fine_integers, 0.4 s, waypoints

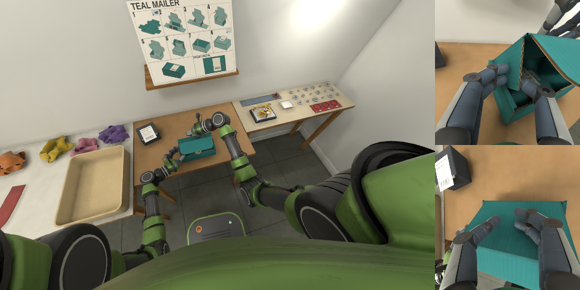R 609 28 156, 39 34 -85, 22 -94 -27, 22, tips 0 -20 145, 12 19 146, -12 19 146. L 560 128 98, 90 -38 -19, -37 -92 11, 0, tips 0 11 145, 12 -6 146, -12 -7 146. Base. Camera 99 -12 851, 51 -10 -86, -19 -98 0
60938,2789,15619,-27423,-2288,-6203,2241,0,-2018,14544,1152,1939,14636,-1152,1929,14636,55969,12830,9819,21805,-3205,17607,15,0,1070,14504,1152,-605,14612,-1152,-705,14621,0,0,0

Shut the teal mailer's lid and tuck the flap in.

60913,2589,15394,-27421,-2295,-6199,2271,0,-1969,14555,1152,1907,14626,-1151,1937,14640,55946,12768,9735,21812,-3257,17493,372,0,1299,14508,1152,-828,14581,-1151,-955,14633,-19,0,0
